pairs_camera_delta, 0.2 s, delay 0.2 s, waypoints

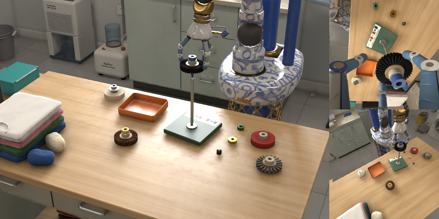R 119 -180 1860, -8 91 42, -60 29 -75, 93, tips 0 -51 147, 51 24 146, -50 23 146. Base. Camera 1105, -2 -86 -52

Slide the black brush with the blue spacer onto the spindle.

position x=+1 y=+11 z=+7 rotation rx=+0.0 ry=+0.1 rz=-0.1 grip=-15 thumb thumb_x=+0 thumb_y=-1 thumb_z=+0 index index_x=-13 index_y=-2 index_z=-1 middle middle_x=+13 middle_y=-2 middle_z=-1 | base forward=+1 left=+0 turn_left=+0.0
